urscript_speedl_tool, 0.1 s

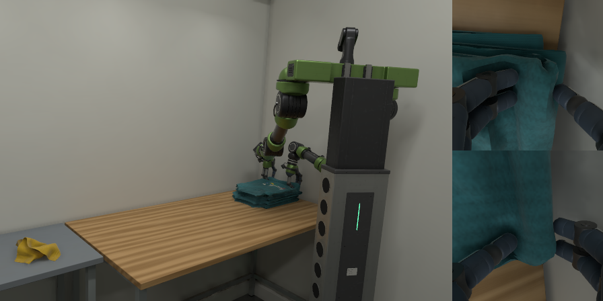R 450 553 2245, 28 91 32, 69 -42 59, 33, tips 0 -19 145, 12 31 147, -12 31 147. L 311 555 2390, 12 97 20, 73 -22 65, 32, tips 0 32 146, 12 -17 146, -12 -17 147. Base. Camera 1449, 1 16 99, 100 -5 0

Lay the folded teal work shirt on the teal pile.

speedl(in_tool([0.003, 0.023, -0.049, 0.00, 0.00, 0.00]), a=5) # right
rq_move(189) # right
set_thumb([0.000, 0.000, 0.000]) # right
set_index([0.000, 0.000, 0.000]) # right
set_middle([0.000, 0.000, 0.000]) # right
speedl(in_tool([0.005, 0.008, -0.052, 0.00, 0.00, 0.00]), a=5) # left
rq_move(190) # left
set_thumb([0.000, 0.000, 0.000]) # left
set_index([0.000, 0.000, 0.000]) # left
set_middle([0.000, 0.000, 0.000]) # left
set_base([0.000, 0.000, 0.00])
